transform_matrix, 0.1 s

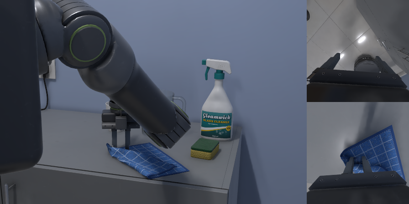R 483 -501 14, 0 0 -100, -41 -91 0, 25. L 640 234 55, 0 0 -100, 0 -100 0, 110. Camera -566 -14 461, 84 -48 -25, -49 -87 1
right matrix: 0.911 -0.413 0.001 0.483 -0.413 -0.911 -0.001 -0.501 0.001 0.000 -1.000 0.014; gripper: 0.025
left matrix: 1.000 0.001 -0.002 0.640 0.001 -1.000 0.002 0.234 -0.002 -0.002 -1.000 0.055; gripper: 0.110

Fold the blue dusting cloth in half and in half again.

right matrix: 0.911 -0.412 0.000 0.485 -0.412 -0.911 0.000 -0.498 0.000 0.000 -1.000 0.013; gripper: 0.015
left matrix: 1.000 0.001 -0.001 0.641 0.001 -1.000 0.001 0.234 -0.001 -0.001 -1.000 0.055
